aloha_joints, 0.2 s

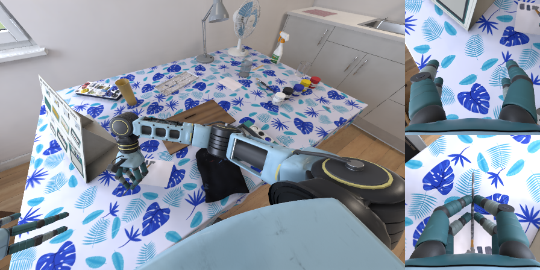R joints 58 -2 -65 69 82 -95 9, 379 122 71, -44 30 -85, 56 83 0, 0, tips 19 -7 130, 19 9 130, -19 9 131, -19 -8 131. L joints -1 146 -43 140 45 8 151, 351 362 121, 46 -21 -86, -42 -91 0, 112, tips 19 66 131, 19 -66 131, -19 -66 131, -19 66 131. Torso joints 623. Base. Head -26 52. Camera 120 -31 566, 55 -27 -79, -44 -90 0
[-0.020, 2.551, -0.748, 2.448, 0.780, 0.147, 2.630, 1.00, 0.019, 0.066, 0.131, 0.019, -0.066, 0.131, -0.019, -0.066, 0.131, -0.019, 0.066, 0.131, 1.008, -0.042, -1.132, 1.213, 1.429, -1.667, 0.164, 0.00, 0.019, -0.007, 0.130, 0.019, 0.009, 0.130, -0.019, 0.009, 0.131, -0.019, -0.008, 0.131, 0.623, 0.000, 0.000, 0.000, -0.454, 0.909]

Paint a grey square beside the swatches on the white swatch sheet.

[-0.020, 2.552, -0.748, 2.448, 0.780, 0.147, 2.630, 1.00, 0.019, 0.066, 0.131, 0.019, -0.066, 0.131, -0.019, -0.066, 0.131, -0.019, 0.066, 0.131, 0.999, -0.027, -1.138, 1.230, 1.430, -1.661, 0.165, 0.00, 0.019, 0.005, 0.124, 0.020, -0.010, 0.121, -0.018, -0.009, 0.122, -0.018, 0.008, 0.123, 0.622, 0.000, 0.000, 0.000, -0.454, 0.909]
